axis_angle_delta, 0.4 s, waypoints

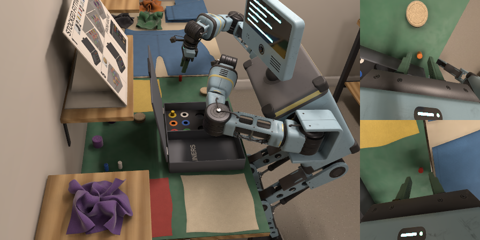R 465 -386 86, 21 0 -98, 0 -100 0, 45. L 320 -183 61, 4 -21 -98, -99 -17 -1, 42. Base. Camera 678 1140 1126, -10 -73 -67, -99 10 3

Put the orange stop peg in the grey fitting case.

right position: 0.0 0.0 0.0
left position: 0.1 -0.2 -3.2
base: 0.0 0.0 0.0
